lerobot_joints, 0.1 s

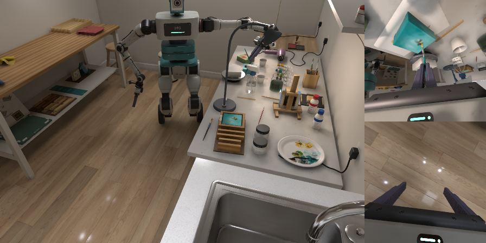R joints -27 53 -52 93 -4 -54 -20, 49 -427 344, 0 -34 -94, -100 0 0, 128. L joints 105 106 -97 82 -47 88 100, 356 521 869, 41 -64 -65, 84 54 0, 6. Torso joints 202. Base. Camera 2127 1 1651, -80 0 -60, 2 100 -2
{"right_j1.pos": -26.6, "right_j2.pos": 52.8, "right_j3.pos": -52.5, "right_j4.pos": 92.8, "right_j5.pos": -3.7, "right_j6.pos": -54.1, "right_j7.pos": -20.0, "right_grip.pos": 100, "left_j1.pos": 105.1, "left_j2.pos": 105.9, "left_j3.pos": -97.5, "left_j4.pos": 81.5, "left_j5.pos": -46.6, "left_j6.pos": 88.0, "left_j7.pos": 100.1, "left_grip.pos": 5, "t1.pos": 202.3, "forward.pos": 0.0, "left.pos": 0.0, "turn_left.pos": 0.0}

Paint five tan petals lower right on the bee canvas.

{"right_j1.pos": -26.6, "right_j2.pos": 52.8, "right_j3.pos": -52.5, "right_j4.pos": 92.8, "right_j5.pos": -3.7, "right_j6.pos": -54.1, "right_j7.pos": -20.0, "right_grip.pos": 100, "left_j1.pos": 104.7, "left_j2.pos": 104.4, "left_j3.pos": -97.1, "left_j4.pos": 77.4, "left_j5.pos": -46.2, "left_j6.pos": 89.8, "left_j7.pos": 98.3, "left_grip.pos": 0, "t1.pos": 202.3, "forward.pos": 0.2, "left.pos": 0.0, "turn_left.pos": 0.0}
